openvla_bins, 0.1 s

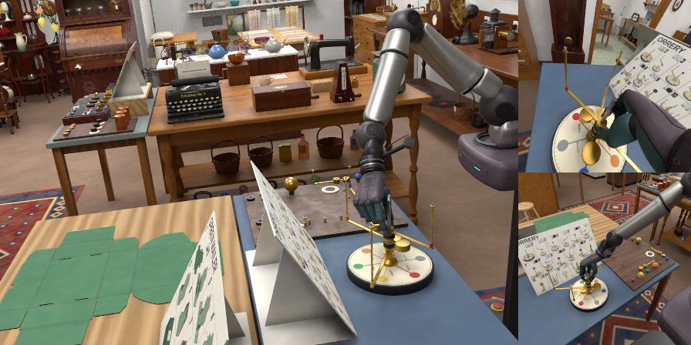R 309 131 1280, 36 92 13, -52 31 -79, 6, tips 15 32 124, 16 63 125, 7 45 63, -10 43 56, -22 41 51. Base. Camera 736, -9 -93 -36

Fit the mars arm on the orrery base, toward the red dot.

128 128 128 128 128 128 0 128 124 129 127 132 130 128 128 128 128 128 128 128 128 128 128 128 128
